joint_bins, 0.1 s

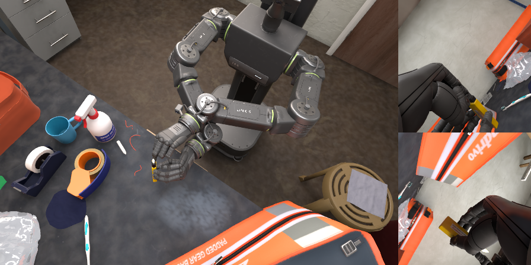R joints 102 -1 -110 61 6 -70 30, 743 -1 170, 71 -70 -2, 68 68 29, 17, tips 16 19 105, 19 49 106, 6 49 106, -10 48 103, -22 42 91. L joints 105 14 -94 77 21 -56 72, 718 -20 209, 76 3 -65, -63 25 -73, 0, tips 18 -37 68, 14 -42 105, 5 -37 63, -9 -34 56, -19 -32 51. Torso joints 447. Camera 862 158 819, -41 -19 -89, -56 82 9

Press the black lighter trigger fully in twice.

128 128 128 128 128 128 128 8 128 128 128 128 128 128 128 128 128 128 128 128 128 128 128 129 128 129 128 129 127 127 0 128 128 128 128 128 128 128 128 128 128 128 128 128 128 128 128
